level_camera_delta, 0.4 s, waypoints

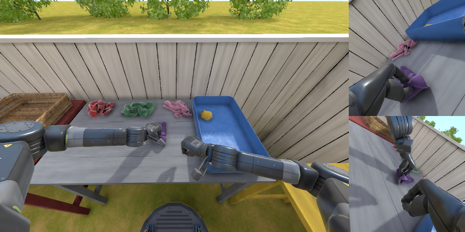R 52 523 272, -16 97 18, -63 -24 74, 0, tips 13 40 123, 22 48 125, 5 50 124, -13 51 122, -28 53 109. L -93 559 386, 6 99 15, -35 16 -92, 4, tips 16 -35 124, 20 -55 126, 6 -54 126, -13 -49 123, -28 -49 109. Base. Head 0 43. Camera 1386, 0 71 70, 100 0 0

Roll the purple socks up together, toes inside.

R505498521500497500500t501503499i500501500m500500500r500499500l500500500 L500484514473489509496t504464482i499521490m499513494r500502499l500500500 B500500500
